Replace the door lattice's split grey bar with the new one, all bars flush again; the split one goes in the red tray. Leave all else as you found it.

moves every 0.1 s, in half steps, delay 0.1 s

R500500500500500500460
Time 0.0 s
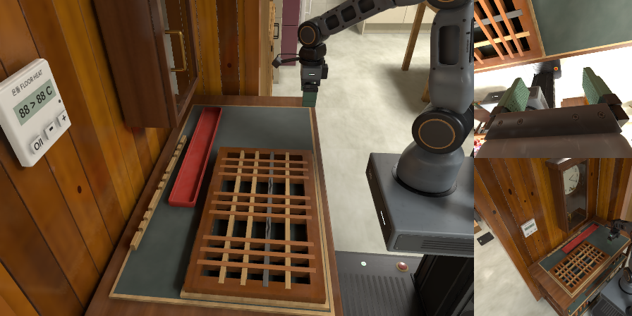C537 R553622492500600500511500599094e609533442

R496498491501500502460
R488496477501500506460
R475492454501500513500
R462486434502500519460
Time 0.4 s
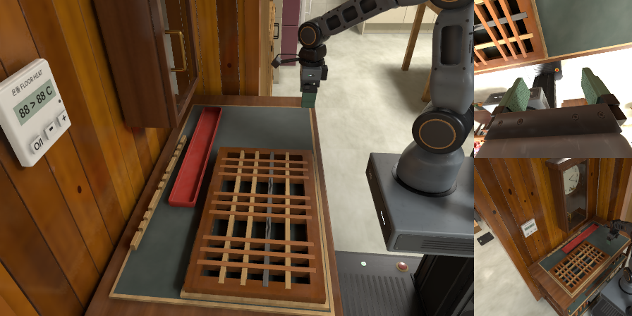C537 R551622489497600500511500599086e610533441

R454482415502500523460
R451480408502500525460
R447480405503502527460
R447480403501502528500
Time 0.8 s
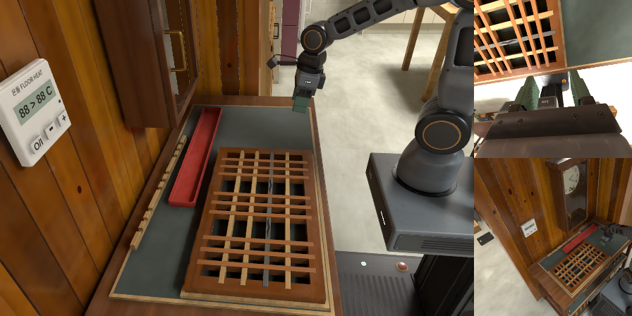C537 R541618471481598503511499599050e617532434

R450480406501500526500
R452480410502500525500
R459482426501500522500
R470488447500500515500
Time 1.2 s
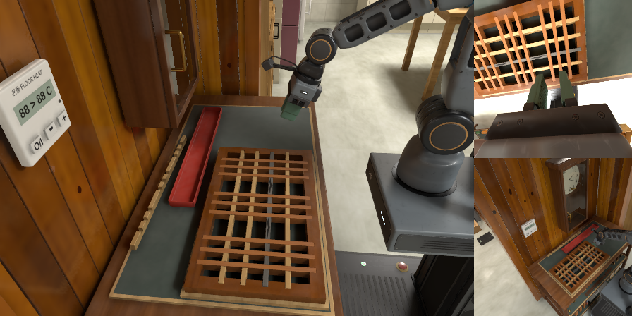C537 R531614452463593505512499599024e623531430

R483494472500500509500
R493498488
hold
hold
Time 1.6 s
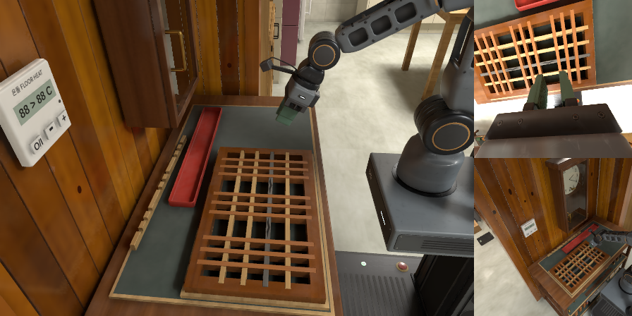C537 R528613447458591505512500599024e624531430

R500500500
R500502500
R500512500e500512500
R500526500e502528499
R500538500e502540499
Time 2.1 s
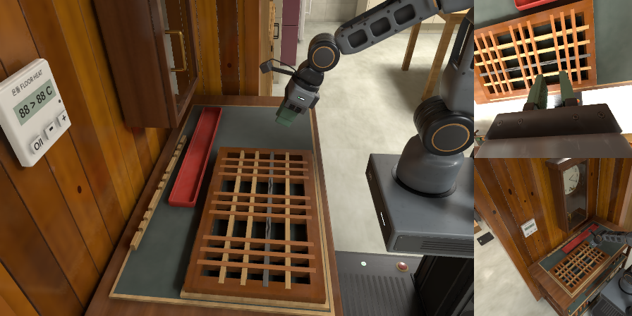C537 R528615447458591505512500599024e624532430

R500548500e498544501
R500554500e496544500
R500550500e498544501
R500546500e500544500
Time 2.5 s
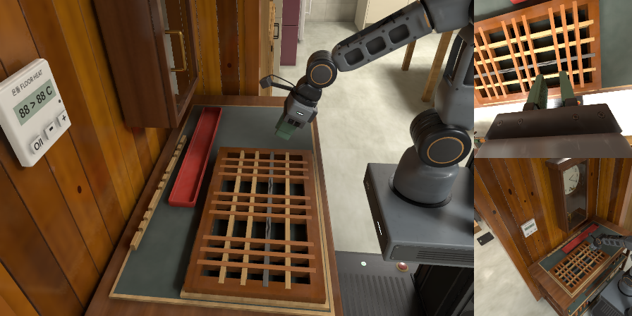C537 R528625447458591505512500599024e624541430

R500544500e500544500
R500542500e500542500
R500542500e500542500
R500542500e500542500
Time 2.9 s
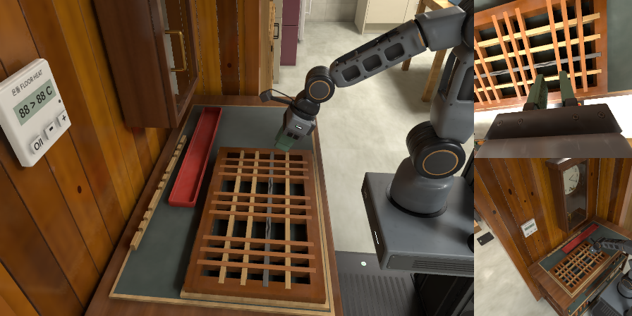C537 R528635447458591505512500599024e623550430

R500542500e500542500
R500540500e502542499
R500540500e502542499
R500540500e502542499
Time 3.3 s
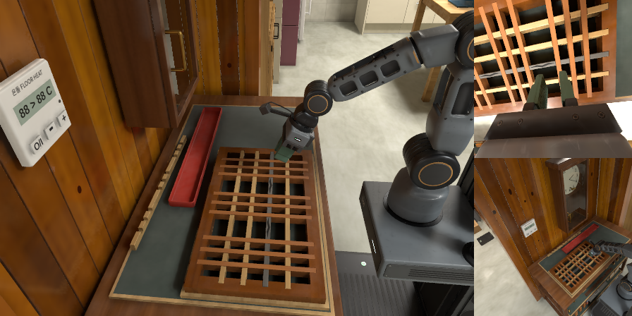C537 R528644447458591505512500599024e623559430

R500542500e500542500
R500538500e502542499
R500528500e508542499
R500514500e506526499
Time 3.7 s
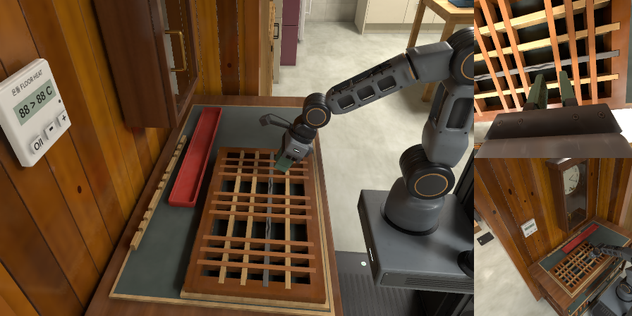C537 R528652446458591505512500599024e623568430

hold
hold
hold
hold
R499500503
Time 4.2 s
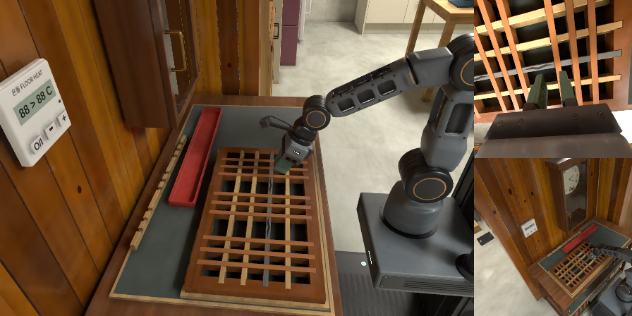C537 R528653446458591505512500599024e624571430

R495500513
R486502528
R473502553500498500500
R464504573
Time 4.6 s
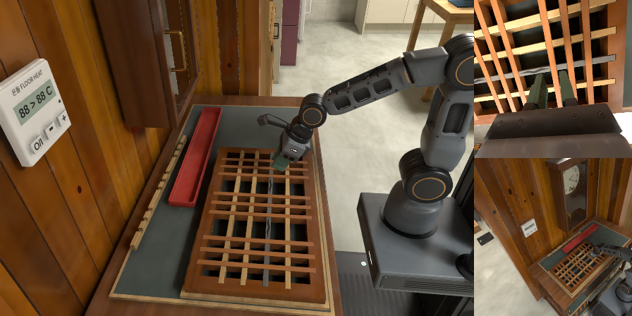C537 R526653451458591505512500599024e622571430

R461510580502498499500
R462516573
R471522554
R485522531
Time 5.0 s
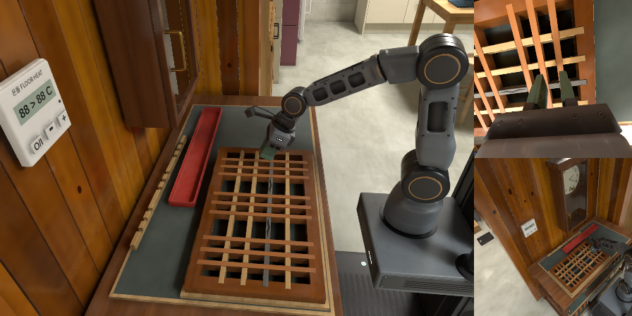C537 R518655466459591505510500599024e611572435

R494514511
hold
hold
hold
R500512500
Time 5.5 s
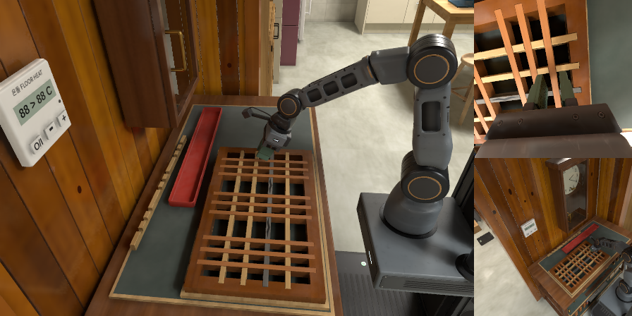C537 R517658469458591505510499599024e607573437

R500524500
R502532499
R502528499
R502518499
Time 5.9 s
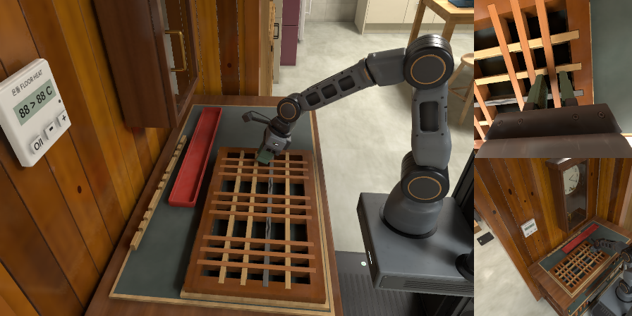C537 R517662469458591505510499599024e605574438

hold
hold
R500500500500500500476
hold
hold
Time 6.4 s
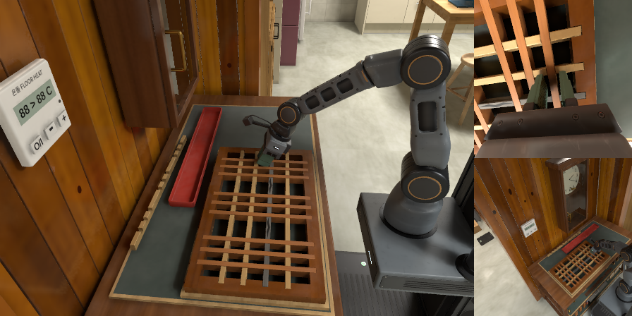C537 R517664469458591505510499599024e604574438

hold
hold
hold
hold
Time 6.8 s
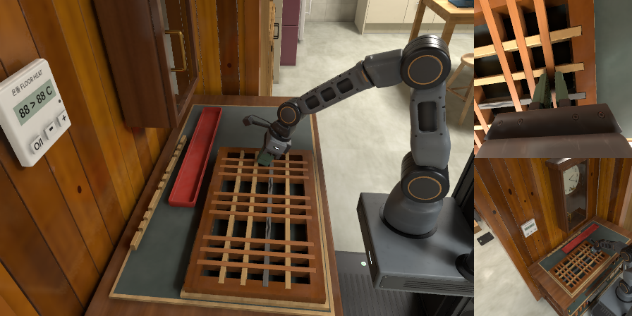C537 R517664469458591505510499599011e604574438

hold
R500492500
R500482500
R500474500
R500470500
R500472500
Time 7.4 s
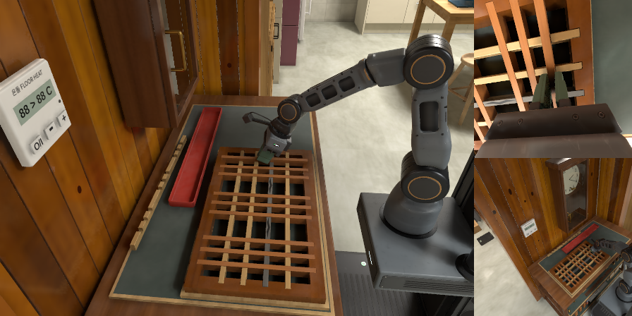C537 R517661469458591505510499599011e606574437

R500478500
R498488501
hold
hold
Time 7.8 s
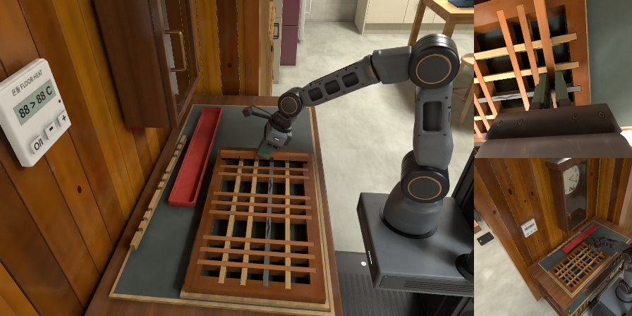C537 R517656469458591505510499599011e608573437

hold
R503490512
R504482529
R505482557
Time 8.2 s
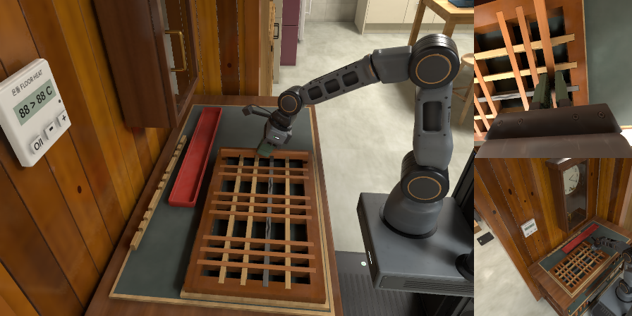C537 R517655470458591505510499599011e608573437

R508488584
R509494601
R512496606
R511500609
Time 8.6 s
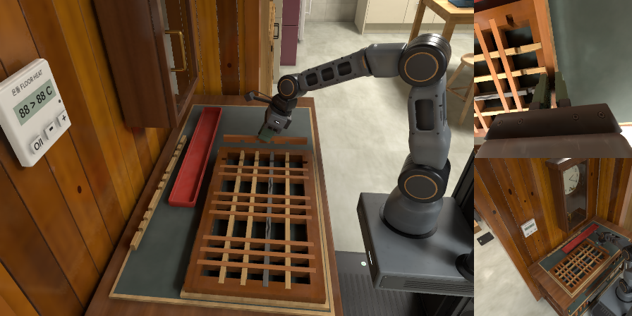C537 R519653488458591504510500599011e605574441

R511500609
R511500609
R511500609
R511500609
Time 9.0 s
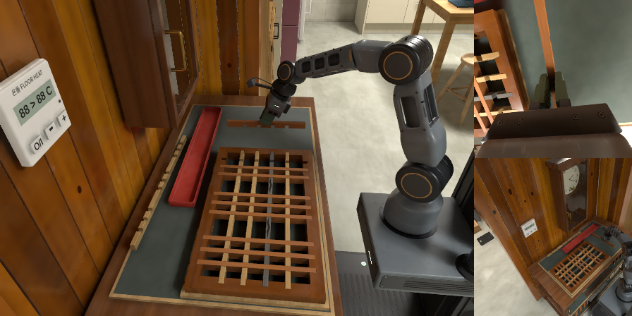C537 R521653511458591504510500599011e600578451

R511500609
R511500609
R510500607
R511504609
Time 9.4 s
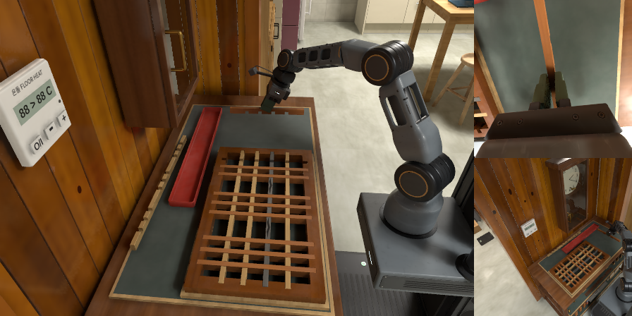C537 R524653537459591504510500599011e594588469

R510510603
R510526592
R507544576
R504550549
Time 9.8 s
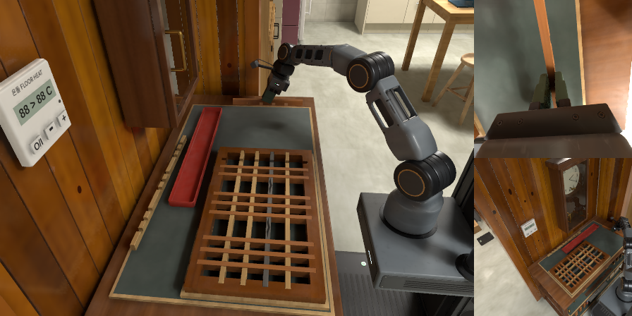C537 R526657555459591504510500599011e591597479

R503546521
R502534504
R499526498500502500513
R497514499
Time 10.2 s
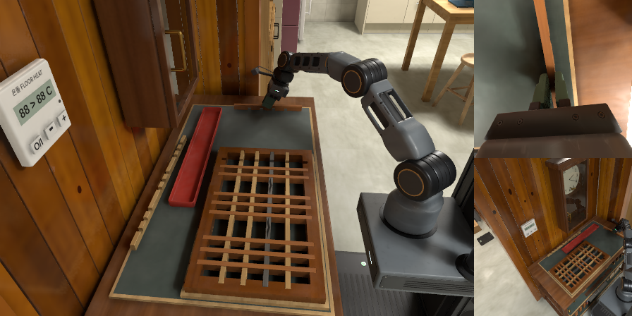C537 R527666559458591505510499599011e590604485

R499504498500500500500
hold
R500500500
hold
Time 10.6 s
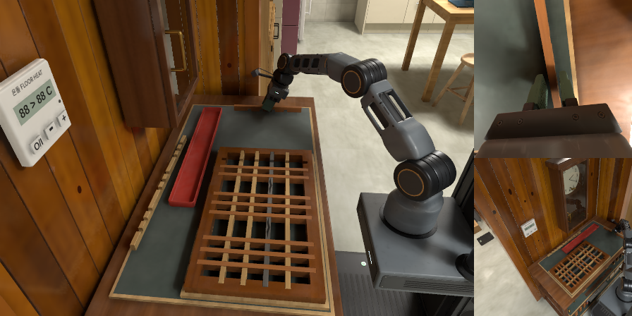C537 R527667559458591505511499599024e590604485

hold
hold
R500484500
R500468496
R498450475
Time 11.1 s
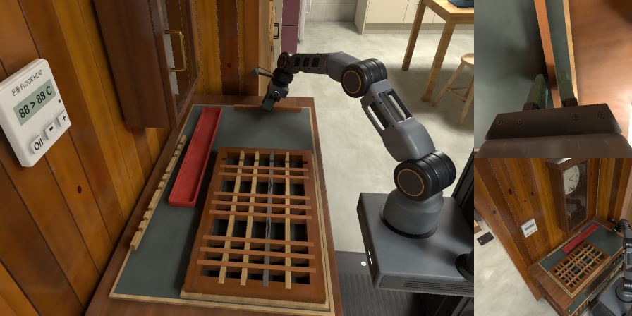C537 R527665559458591505511499599024e590604485

R493444450
R492456423
R491476406
R488492394
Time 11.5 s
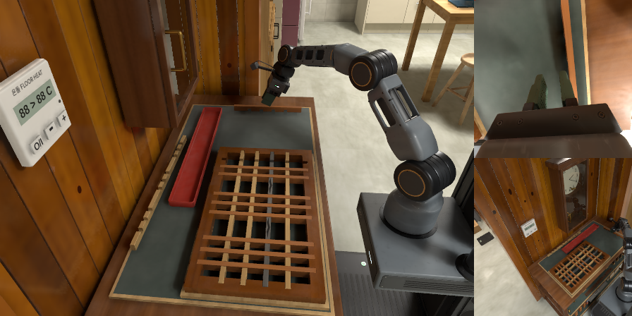C537 R525655547458591505511499599024e592595477

R489498391
R489500391
R489500391
R488500389
